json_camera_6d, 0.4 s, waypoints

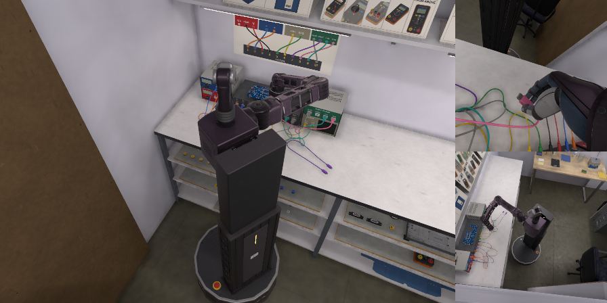R 236 -192 1676, 27 54 79, -78 61 -15, 10, tips 13 28 104, 18 51 105, 3 50 105, -10 46 102, -23 47 92. Base. Camera 2125, -3 -65 -76
{"arm": {"position": [0.236, -0.192, 1.676], "rotation": [0.562, 0.578, -0.592, -0.781, 0.608, -0.147], "gripper": 0.010, "thumb": [0.013, 0.028, 0.104], "index": [0.018, 0.051, 0.105], "middle": [0.003, 0.050, 0.105], "ring": [-0.010, 0.046, 0.102], "little": [-0.023, 0.047, 0.092]}, "base": [0.000, 0.000, 0.000]}

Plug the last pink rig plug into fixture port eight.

{"arm": {"position": [0.237, -0.192, 1.675], "rotation": [0.562, 0.580, -0.590, -0.781, 0.607, -0.148], "gripper": 0.000, "thumb": [0.014, 0.050, 0.095], "index": [0.017, 0.039, 0.100], "middle": [0.004, 0.041, 0.101], "ring": [-0.010, 0.046, 0.102], "little": [-0.023, 0.047, 0.092]}, "base": [0.032, 0.020, 0.000]}
